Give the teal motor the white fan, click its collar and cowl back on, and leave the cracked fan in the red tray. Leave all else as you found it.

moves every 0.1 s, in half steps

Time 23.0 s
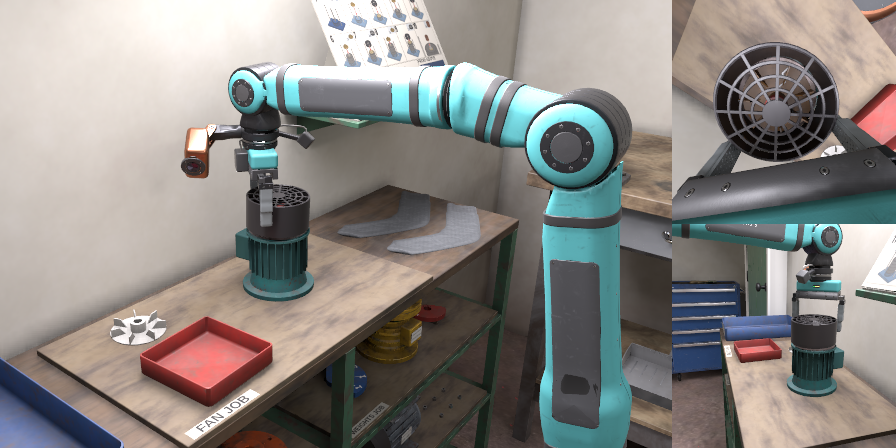C523 R470622547500600500525500403110

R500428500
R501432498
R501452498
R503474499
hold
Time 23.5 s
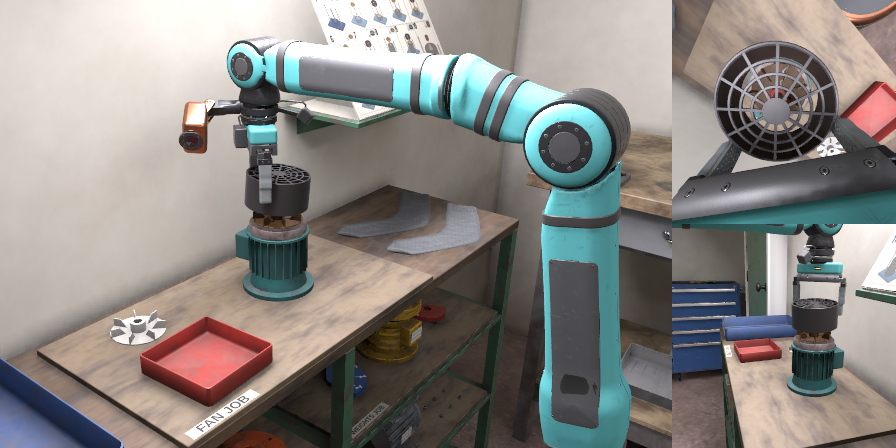C523 R469611547500600500525500403109

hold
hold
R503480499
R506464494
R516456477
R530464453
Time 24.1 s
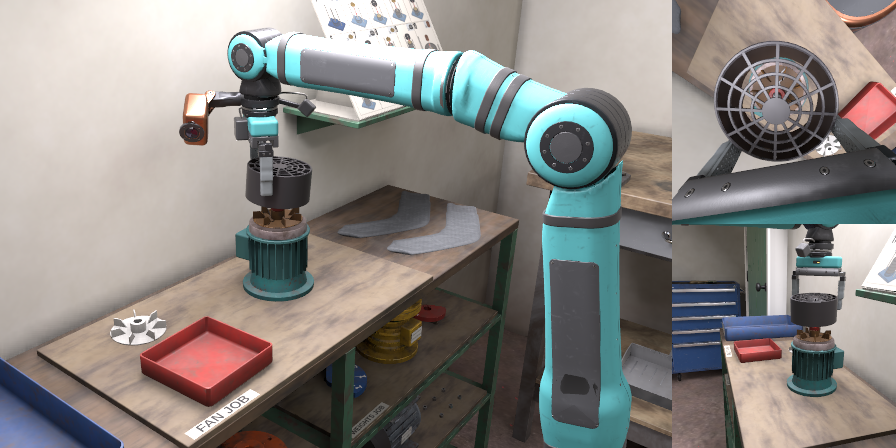C523 R470607546500600500525500403109

R549478422501500498500
R560492399500500496500
R563508382
R559524377499500495500
R547544379499500495500
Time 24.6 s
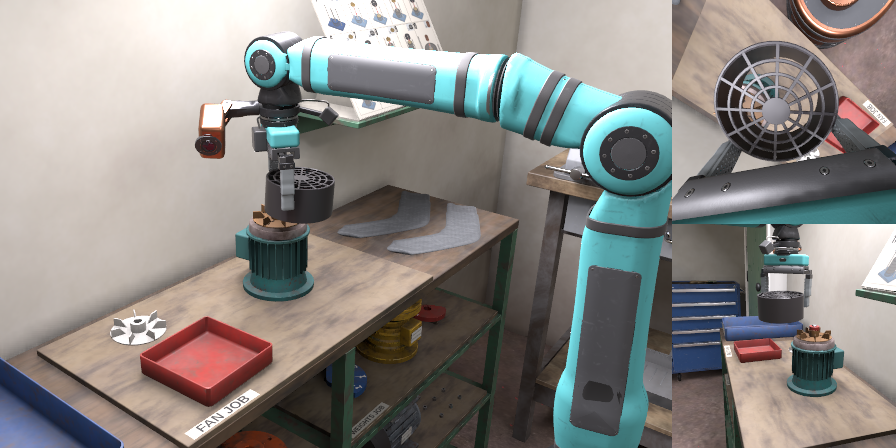C523 R482608526502600501525500403109

R534566385499500495500
R515590404499500495500
R503608425500500496500
R493624449500500496500
R489632468500500496500
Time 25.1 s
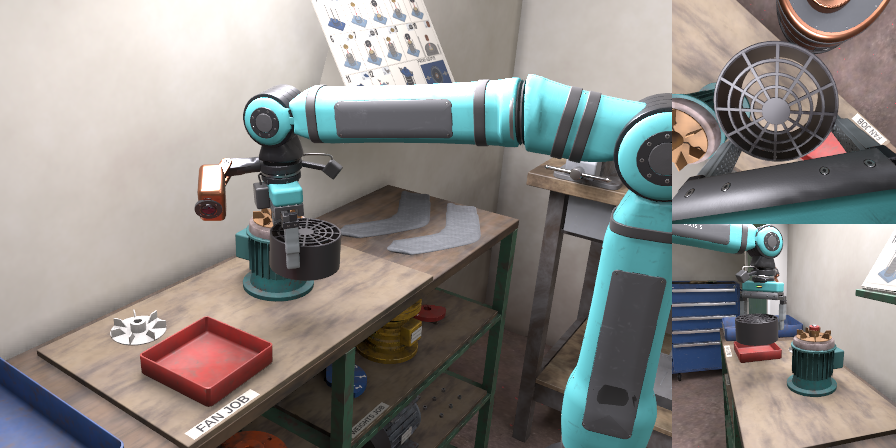C523 R484627509506600501525500403109

R491634480
R493628489499500497500
R496610495
R499588497
R501564498
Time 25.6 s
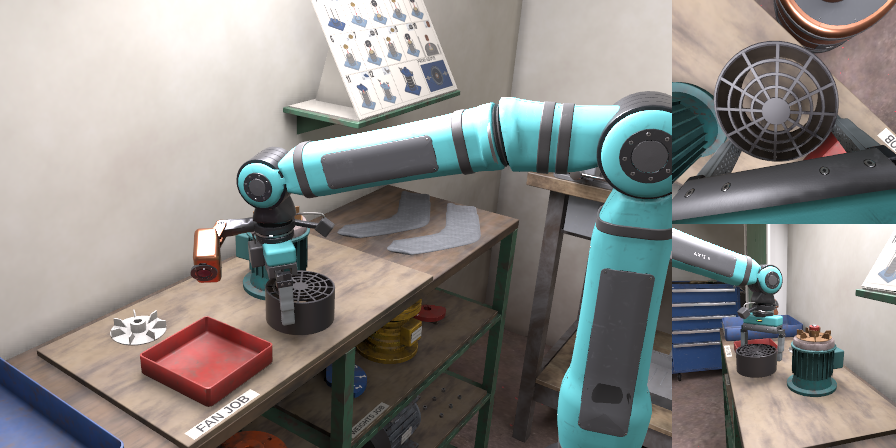C523 R482651507508600501525499403109

R503542499
R503522499
hold
hold
hold
R502502501500500500510
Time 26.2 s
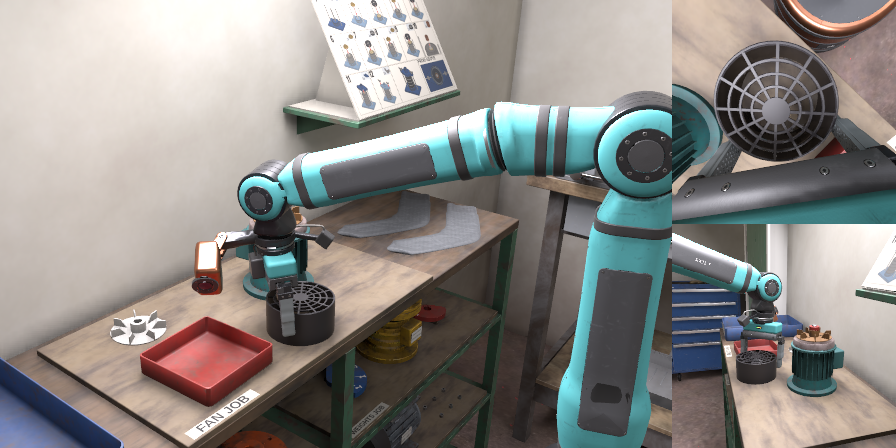C523 R482655507508600501525499403109

hold
R502502501
hold
hold
hold
hold
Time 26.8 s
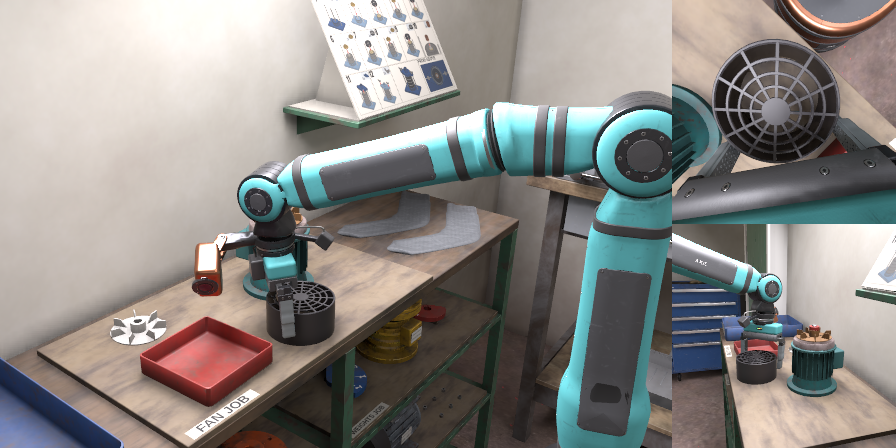C523 R482655508508600501525499403110

hold
R495484497
R487466495
R486436496
R490412497499502502500
R496386502499510506500
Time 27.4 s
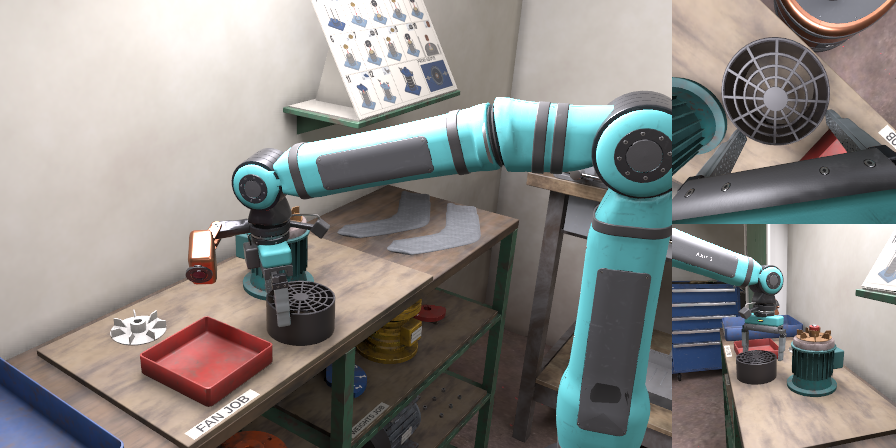C523 R480650507508600501525499403110

R499372506498518511500
R497364521498534520500
R494364538499548530460
R493372563501562538460
R492386584503568541460
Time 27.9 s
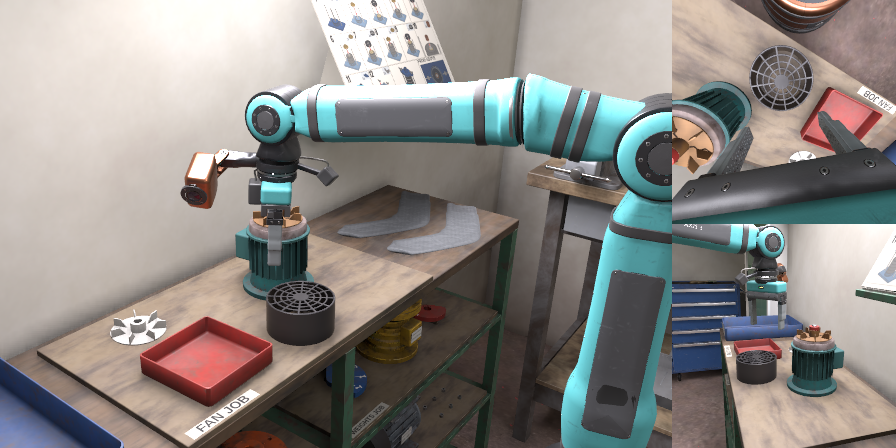C523 R479625511496600499506499400091

R493404605508570542460
R493418621510570541500
R495436637515568537500
R496454644517564534500
R498484632517550526500
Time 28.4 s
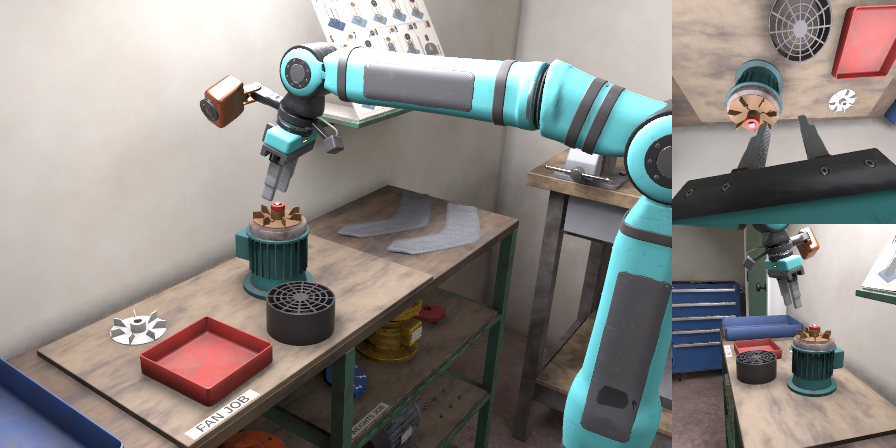C523 R477606535470594514455499411040

R499512611512534519500
R501536573508518510500
R501546540
R501538514
hold
